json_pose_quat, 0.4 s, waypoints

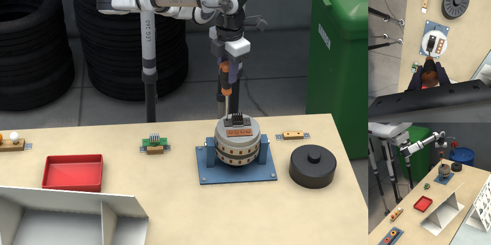R 660 42 317, 1 0 -100, 88 48 1, 31. Base. Camera 1876 -158 1261, -74 5 -67, 8 100 0
{"arm": {"position": [0.660, 0.042, 0.317], "rotation": [0.003, 0.509, 0.861, 0.004], "gripper": 0.031}, "base": [0.000, 0.000, 0.000]}

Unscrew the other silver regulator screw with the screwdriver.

{"arm": {"position": [0.662, 0.043, 0.315], "rotation": [0.003, 0.351, 0.936, 0.004], "gripper": 0.022}}
